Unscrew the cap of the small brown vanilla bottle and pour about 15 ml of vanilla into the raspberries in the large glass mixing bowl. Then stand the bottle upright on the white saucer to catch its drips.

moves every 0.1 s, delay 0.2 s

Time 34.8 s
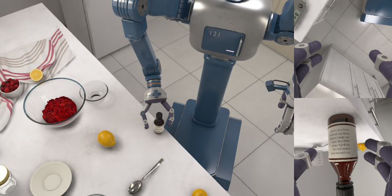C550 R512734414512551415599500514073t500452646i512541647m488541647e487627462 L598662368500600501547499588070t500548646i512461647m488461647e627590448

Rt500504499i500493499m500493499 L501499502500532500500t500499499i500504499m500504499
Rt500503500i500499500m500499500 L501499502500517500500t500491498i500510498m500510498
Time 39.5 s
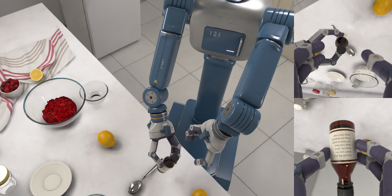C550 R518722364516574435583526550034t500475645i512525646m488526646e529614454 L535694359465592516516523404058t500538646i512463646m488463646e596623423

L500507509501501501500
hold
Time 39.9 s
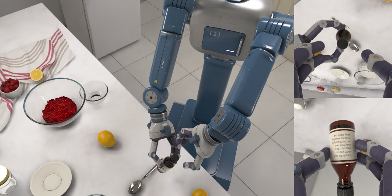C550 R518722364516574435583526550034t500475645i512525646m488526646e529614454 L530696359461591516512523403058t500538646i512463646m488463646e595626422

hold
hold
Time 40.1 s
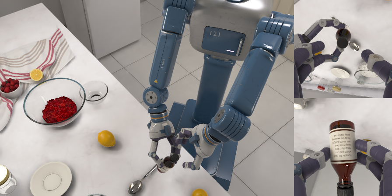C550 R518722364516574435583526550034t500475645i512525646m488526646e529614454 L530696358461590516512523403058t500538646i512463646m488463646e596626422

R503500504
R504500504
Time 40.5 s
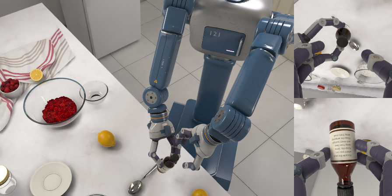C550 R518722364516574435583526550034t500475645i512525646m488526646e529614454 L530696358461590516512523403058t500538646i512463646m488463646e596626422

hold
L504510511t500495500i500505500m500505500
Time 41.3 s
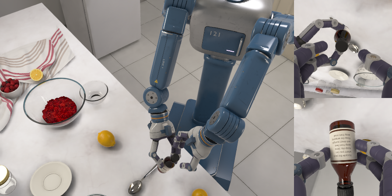C550 R518722364516574435583526550034t500475645i512525646m488526646e529614454 L527703360462591514513520403045t500532646i512470647m488470647e593628423

L501511510500500499500t500494500i500505500m500505500
L503507510t500494500i500505500m500505500
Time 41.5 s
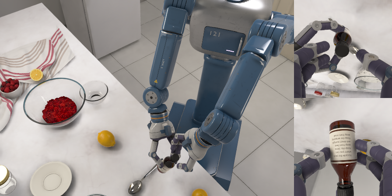C550 R518722364516574435583526550034t500475645i512525646m488526646e529614454 L526706360463592513514519403038t500528646i512473647m488473647e591629423

R503500504 Lt500494500i500505500m500505500
Lt500494500i500505500m500505500
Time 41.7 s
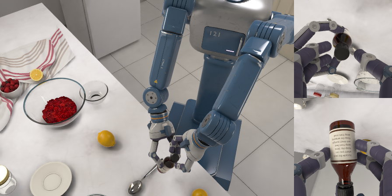C550 R518722364516574435583526550034t500475645i512525646m488526646e529614454 L525707360463592512514518403032t500524646i512476647m488476647e591630423

Lt500494500i500505500m500505500
Lt500494500i500505500m500505500
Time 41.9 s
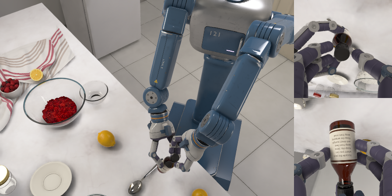C550 R518722364516574435583526550034t500475645i512525646m488526646e529614454 L525707360463592512514518403025t500521646i512479647m488478647e591630423

Lt500497500i500505500m500505500
Lt500500499i500500499m500502500
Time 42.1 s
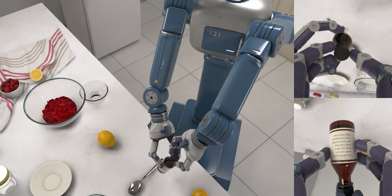C550 R518722364516574435583526550034t500475645i512525646m488526646e529614454 L525707360463592512514518403019t500518646i512481647m488481647e591630424

Lt500489495i500507497m500507497
Lt500479490i500514494m500513494
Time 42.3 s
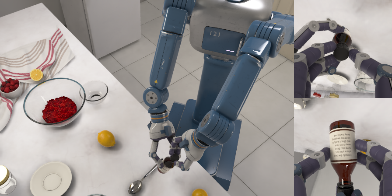C550 R518722364516574435583526550034t500475645i512525646m488526646e529614454 L525707360463592512514518403018t500517646i512482647m488483647e591630424

Lt500472486i500520492m500519492
Lt500474487i500521492
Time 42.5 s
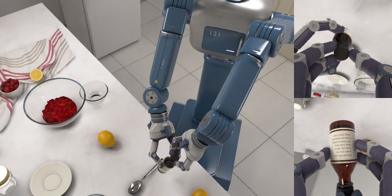C550 R518722364516574435583526550034t500475645i512525646m488526646e529614454 L525707360463592512514518403016t500516645i512482646m488484646e591630423

Lt500476487
hold
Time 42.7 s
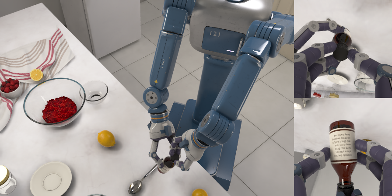C550 R518722364516574435583526550034t500475645i512525646m488526646e529614454 L525707360463592512514518403014t500514645i512482646m488484646e591630423

hold
hold
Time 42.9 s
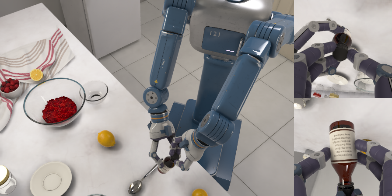C550 R518722364516574435583526550034t500475645i512525646m488526646e529614454 L525708360463592512514518403013t500514645i512482646m488484646e591630423

L505503509503495499500
L505503509506489498500
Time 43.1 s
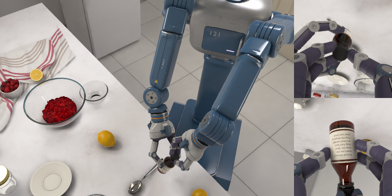C550 R518722364516574435583526550034t500475645i512525646m488526646e529614454 L525708360463592512514518403013t500514645i512482646m488484646e591630423

L505503509508483497500
L505503509510478496500
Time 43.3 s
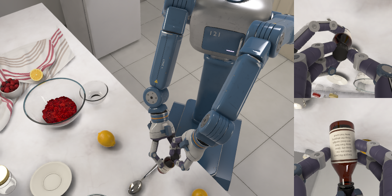C550 R518722364516574435583526550034t500475645i512525646m488526646e529614454 L525708360463592512519520404013t500514644i512482646m488484646e591630423

L505502509513470495500
L505503509516463494500
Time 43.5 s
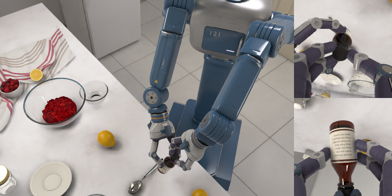C550 R518722364516574435583526550034t500475645i512525646m488526646e529614454 L525708360463592512532525409013t500514644i512482646m488484646e591630424

L505503510518457493500
L505503510520453493500
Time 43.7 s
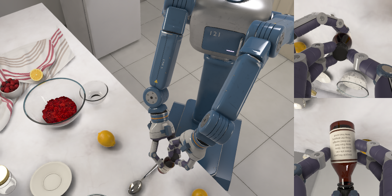C550 R518722364516574435583526550034t500475645i512525646m488526646e529614454 L525707360463592512554532422013t500514644i512482646m488484646e591630424

L505503509522449492500
L506503509522449492500
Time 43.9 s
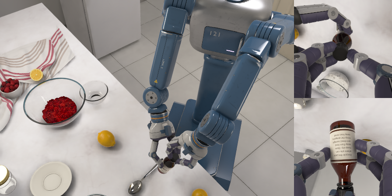C550 R518722364516574435583526550034t500475645i512525646m488526646e529614454 L525707361464592512577537448013t500514644i512482646m488484646e591629424

L506504509522448492500
L506504510521450492500
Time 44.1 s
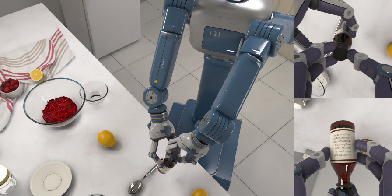C550 R518722364516574435583525550034t500474645i512524646m488525646e529614454 L525707360464592512592538487013t500514645i512482646m488485646e591630424

L506504510522449491500
L506504510522449491500
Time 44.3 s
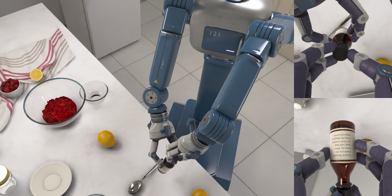C550 R518722364517574435583525550034t500474645i512524646m488525646e529614454 L525707360464592512591532527013t500514645i512482646m488485646e591630424

L506504510522449492500
L506504510521450492500
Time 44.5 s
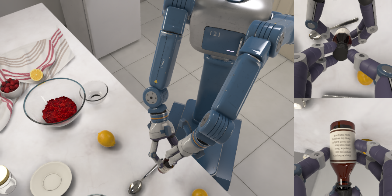C550 R518722364517574435583525550034t500474645i512524646m488525646e529614454 L525707360464593512575521563013t500514645i512483646m488485646e591630423

L506504510522449492500
L506504510522449492500
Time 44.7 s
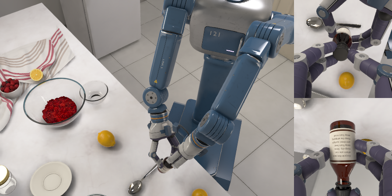C550 R518722364517574435583525550034t500474645i512524646m488525646e529614454 L525707360464592513548507588013t500514645i512483646m488485646e591630423

L507504510522449491500
L507504510522450491500
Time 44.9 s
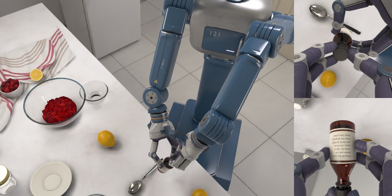C550 R518722364517574435583525550034t500474645i512524645m488525646e529614454 L525707360464592513511491599013t500514645i512483646m488485646e591630423

L507505510522449492500
L507505510521449492500t500477489i500521491m500518492
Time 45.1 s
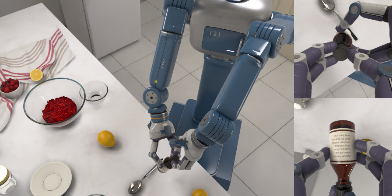C550 R518722364516574435583525550034t500474645i512524645m488525646e529614454 L525707360464592513474476594013t500514645i512483646m488485646e591630423

L506504510522448491500
L506503510522450492500
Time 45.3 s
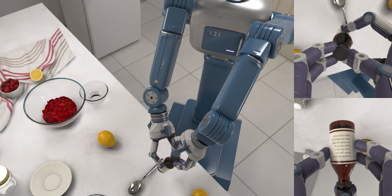C550 R518722364516574435583526550034t500474645i512524646m488525647e529614454 L525707360464592513440466573013t500514645i512483646m488485646e591630423

L506504509521451492500
L506504509522449491500
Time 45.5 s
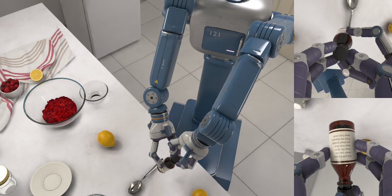C550 R518722364516574435583526550034t500474645i512524646m488526647e529614454 L525707360464592513417461540013t500514645i512483646m488485646e591630423

L506503510522449491500
L507503510521451492500
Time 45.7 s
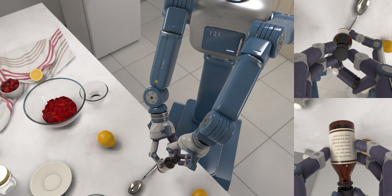C550 R518722364516574435583526550034t500474645i512524646m488526647e529614454 L525707360463592513407463501013t500515645i512483646m488485646e591630423

L507504511519457493500
L506505511515467494500
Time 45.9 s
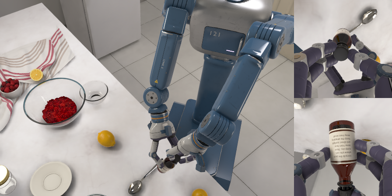C550 R518722364516574435583526550034t500474645i512524646m488526647e529614454 L525706360463592513412470462013t500514645i512483646m488485646e591630423

L506504510509481496500
L507502510
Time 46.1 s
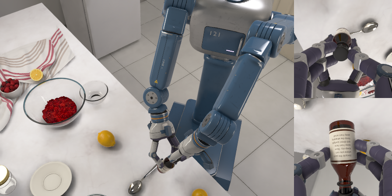C550 R518722364516574435583526550034t500474645i512524646m488526647e529614454 L525706360463592513427480435013t500514645i512483646m488485646e591629423

hold
hold
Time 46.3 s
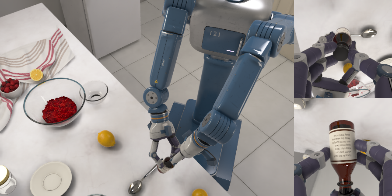C550 R518722364516574435583526550034t500474645i512524646m488526647e529614454 L526706360463592512434483427013t500514645i512483646m488485646e591629424

hold
hold
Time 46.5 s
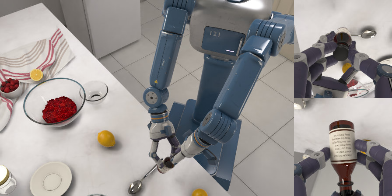C550 R518722364516574435582526550034t500475645i512524646m488526647e529614454 L526706360463592513434484427013t500514645i512483646m488485646e592629424

Ri500481494m500478491 L507500508
L508495508
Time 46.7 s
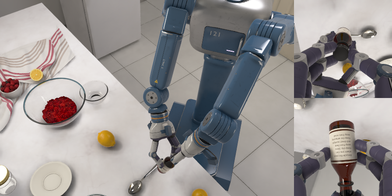C550 R518722364516574435582526550034t500475645i512524646m488526647e529614454 L526706360463592513434484427013t500514645i512483646m488485646e592629424

L509491508
R502500505 L510492508
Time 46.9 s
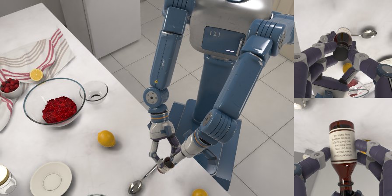C550 R518722364516574435583526550034t500475645i512524646m488526646e529614454 L526704360463592513434484427013t500514645i512483646m488485646e592628424

R497498505499499500500 L510493508
R490497506499498501500 L510495508
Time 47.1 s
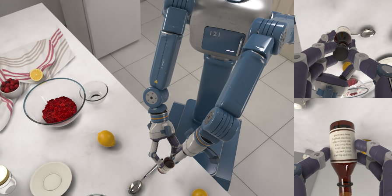C550 R518722364516574435583526550034t500475645i512524646m488526646e529614454 L527702360463592512434483427013t500514645i512483646m488485646e593626424

R480495508498497502500
R470492510497496503500
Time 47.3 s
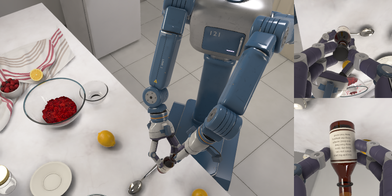C550 R516721365516574435582527551034t500475645i512524646m488526646e526613455 L528699359463592512434483427013t500514645i512483646m488485646e594625424

R460490512497494504500 L504505510502500499500
R453489513496494505500
